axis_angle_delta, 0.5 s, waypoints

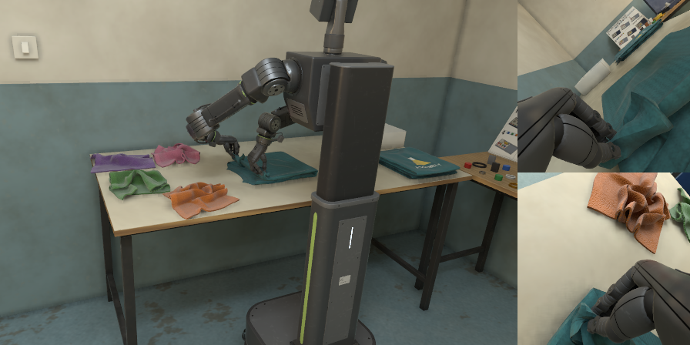R 278 118 50, 0 -34 -94, -4 94 -34, 2, tips 12 27 105, 17 42 105, 4 42 105, -11 39 102, -24 40 92. L 513 129 50, 0 -44 -90, -4 90 -44, 3, tips 13 -28 105, 19 -44 106, 5 -44 106, -11 -40 103, -24 -40 92. Base. Camera -1140 865 658, 83 -43 -36, -44 -90 6

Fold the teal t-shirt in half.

right position: 0.1 0.2 -0.1; rotation: 1.00 -0.02 0.00 2.5; gripper: 2.1; thumb: 0.1 -0.8 -0.1; index: 0.2 1.6 0.0; middle: 0.0 1.5 0.0; ring: 0.0 1.7 0.0; little: 0.0 2.0 0.0
left position: 0.0 0.2 -0.1; rotation: 1.00 0.02 0.00 3.2; gripper: 2.0; thumb: -0.1 0.9 -0.1; index: -0.2 -1.1 -0.1; middle: -0.1 -1.2 -0.1; ring: 0.0 -1.7 0.0; little: 0.0 -2.0 0.0
base: 0.0 0.0 0.0
